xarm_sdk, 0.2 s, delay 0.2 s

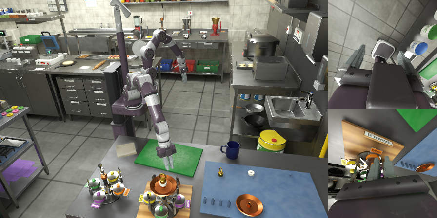R 409 -602 144, 22 -26 -94, 78 63 0, 16. L 316 387 234, 19 -11 -98, 32 -93 16, 94. Base. Camera 661 -1504 1041, -24 83 -50, 97 25 -5
right.set_servo_cartesian([409.5, -602.4, 143.9, 179.8, 20.0, 129.0])
right.set_gripper_position(142)
left.set_servo_cartesian([316.3, 387.0, 234.0, 170.6, -8.0, 20.5])
left.set_gripper_position(850)
base.move(0.0, 0.0, 0.0)

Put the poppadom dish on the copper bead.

right.set_servo_cartesian([409.8, -602.5, 143.8, 179.8, 20.1, 129.0])
left.set_servo_cartesian([316.6, 387.0, 233.9, 170.6, -8.1, 20.5])
base.move(55.2, 0.0, 0.2)
